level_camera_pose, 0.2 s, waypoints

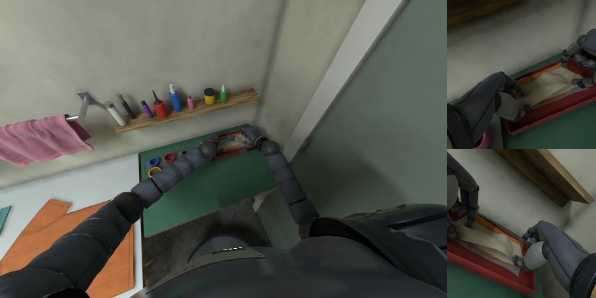R 110 608 522, -20 88 43, -26 -47 84, 19, tips 15 23 125, 15 71 126, 7 43 74, -10 40 66, -21 39 59. L -15 626 475, 33 92 19, 29 9 -95, 13, tips 15 -27 124, 16 -66 125, 6 -44 74, -10 -40 66, -22 -39 60. Base. Camera 652, 0 81 59, 100 0 0
R527652381480588543474453584019t500500500i500500500m500500500r500500500l500500500 L496657369533592519529509405013t500500500i500500500m500500500r500500500l500500500 B500500500

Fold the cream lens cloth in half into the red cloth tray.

R527652381480588543474453584020 Lr500499500
